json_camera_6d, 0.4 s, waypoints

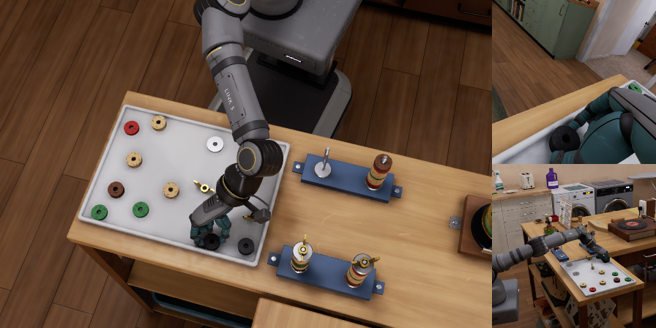R -66 147 1126, 7 71 70, -99 14 -5, 16, tips 13 19 104, 12 59 105, 5 36 58. Base. Camera 1107, -2 -40 -92
{"arm": {"position": [-0.066, 0.147, 1.126], "rotation": [0.129, 0.693, -0.709, -0.989, 0.138, -0.045], "gripper": 0.016, "thumb": [0.013, 0.019, 0.104], "index": [0.012, 0.059, 0.105], "middle": [0.005, 0.036, 0.058]}, "base": [0.000, 0.000, 0.000]}

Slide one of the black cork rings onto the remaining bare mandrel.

{"arm": {"position": [0.037, 0.046, 1.071], "rotation": [0.469, 0.575, -0.671, -0.859, 0.472, -0.195], "gripper": 0.001, "thumb": [0.013, 0.024, 0.103], "index": [0.013, 0.055, 0.104], "middle": [0.005, 0.037, 0.057]}, "base": [0.000, 0.000, 0.000]}
